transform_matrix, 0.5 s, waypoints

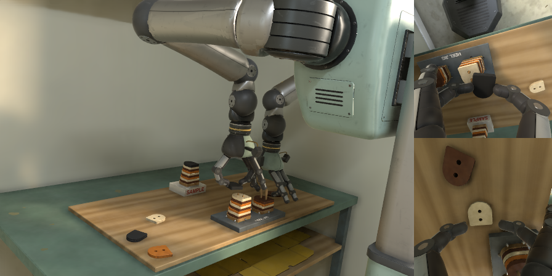R 410 -222 43, -1 0 -100, -100 3 1, 49, tips 0 -34 130, 23 102 129, 0 33 132, -23 102 129. L 352 18 125, 0 -1 -100, 32 95 -1, 31, tips 0 26 129, 23 -84 143, 0 -23 131, -23 -80 144. Base. Camera -311 823 444, 69 -70 -18, -70 -71 10
right matrix: -0.033 -0.999 -0.010 0.410 -0.999 0.033 0.002 -0.222 -0.002 0.010 -1.000 0.043; gripper: 0.049; thumb: 0.000 -0.034 0.130; index: 0.023 0.102 0.129; middle: 0.000 0.033 0.132; ring: -0.023 0.102 0.129
left matrix: -0.946 0.324 -0.001 0.352 0.324 0.946 -0.011 0.018 -0.003 -0.011 -1.000 0.125; gripper: 0.031; thumb: 0.000 0.026 0.129; index: 0.023 -0.084 0.143; middle: 0.000 -0.023 0.131; ring: -0.023 -0.080 0.144
base: 0.000 0.000 0.000

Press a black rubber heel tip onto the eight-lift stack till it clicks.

right matrix: -0.034 -0.999 -0.005 0.413 -0.999 0.034 0.001 -0.226 -0.001 0.005 -1.000 0.029; gripper: 0.050; thumb: 0.000 -0.033 0.130; index: 0.023 0.102 0.130
left matrix: -1.000 0.001 -0.005 0.341 0.002 1.000 -0.014 -0.007 0.005 -0.014 -1.000 0.111; gripper: 0.017; thumb: 0.000 0.015 0.124; index: 0.023 -0.079 0.145; middle: 0.000 -0.006 0.123; ring: -0.023 -0.078 0.145
